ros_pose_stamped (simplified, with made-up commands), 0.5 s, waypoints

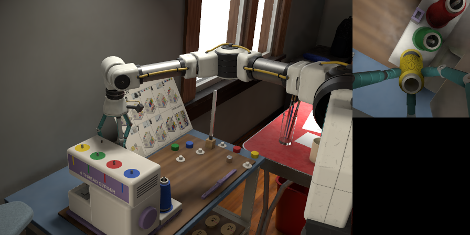R 694 -192 963, 0 0 -100, 23 97 0, 35, tips 0 -25 198, 21 12 199, -20 12 198. Base. Camera 67 786 1668, 35 -83 -44, -91 -41 4
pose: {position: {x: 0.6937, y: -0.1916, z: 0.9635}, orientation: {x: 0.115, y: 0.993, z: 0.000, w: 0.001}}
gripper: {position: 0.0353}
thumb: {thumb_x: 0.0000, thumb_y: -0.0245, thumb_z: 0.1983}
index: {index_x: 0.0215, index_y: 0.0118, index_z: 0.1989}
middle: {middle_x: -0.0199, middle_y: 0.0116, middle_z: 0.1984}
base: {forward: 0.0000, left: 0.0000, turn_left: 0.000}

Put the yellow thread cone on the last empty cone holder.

pose: {position: {x: 0.6931, y: -0.1905, z: 0.9214}, orientation: {x: 0.120, y: 0.993, z: 0.000, w: -0.001}}
gripper: {position: 0.0207}
thumb: {thumb_x: 0.0000, thumb_y: -0.0136, thumb_z: 0.1952}
index: {index_x: 0.0060, index_y: 0.0004, index_z: 0.1937}
middle: {middle_x: -0.0066, middle_y: 0.0038, middle_z: 0.1940}
base: {forward: 0.0001, left: -0.0004, turn_left: 0.000}
